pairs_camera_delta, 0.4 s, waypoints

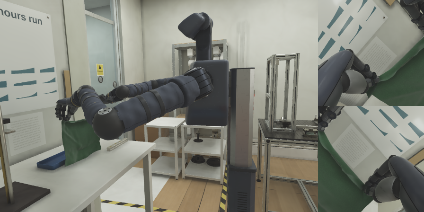R -369 47 1139, -43 84 33, -89 -46 3, 0, tips 14 39 125, 18 51 125, 4 47 126, -13 47 121, -27 49 109. L -440 58 985, -42 84 33, 66 54 -53, 0, tips 13 -46 123, 23 -44 124, 5 -48 127, -13 -47 122, -27 -49 109. Base. Camera 421, -4 -99 -14

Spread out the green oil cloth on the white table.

R: position x=-38 y=-31 z=+13 rotation rx=+0.0 ry=+0.0 rz=-0.1 thumb thumb_x=+4 thumb_y=+23 thumb_z=-10 index index_x=+2 index_y=-14 index_z=-6 middle middle_x=+1 middle_y=-7 middle_z=-4 ring ring_x=+0 ring_y=+0 ring_z=+0 little little_x=+0 little_y=+1 little_z=+0 | L: position x=-42 y=-27 z=+15 rotation rx=-0.1 ry=+0.0 rz=+0.0 thumb thumb_x=+4 thumb_y=-19 thumb_z=-9 index index_x=-4 index_y=+8 index_z=-4 middle middle_x=+0 middle_y=+8 middle_z=-4 ring ring_x=+0 ring_y=+0 ring_z=+0 | base forward=+0 left=+0 turn_left=+0.0
